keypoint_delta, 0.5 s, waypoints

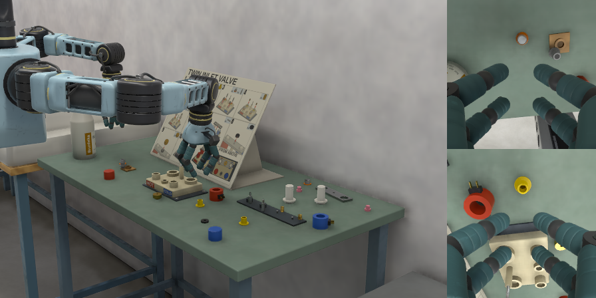R -73 483 1539, -8 99 13, -86 -1 -51, 20, tips 19 -18 130, 19 18 130, -19 18 130, -19 -18 130. L -352 442 1899, 0 100 0, 51 0 -86, 21, tips 19 18 130, 19 -19 130, -19 -19 130, -19 19 130. Base. Camera 1354, 0 27 96, 100 1 0

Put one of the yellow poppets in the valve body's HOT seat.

R505549491495497519487497515t500498501i500502501m500502501r500498501 L499507501503500497498500505t500503501i500498502m500498502r500502502
